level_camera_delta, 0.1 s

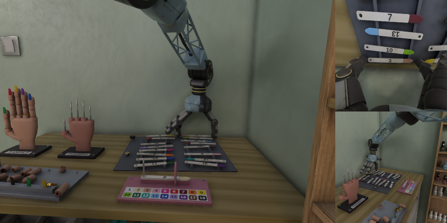R 128 254 862, -2 100 9, -100 -2 6, 133, tips 0 -79 176, 30 125 157, 0 77 178, -30 125 157. Base. Camera 284, 0 18 98, 100 0 0

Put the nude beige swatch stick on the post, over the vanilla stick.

R500500500500500500489t500507502i500501499m500495501r500500500 B500500500
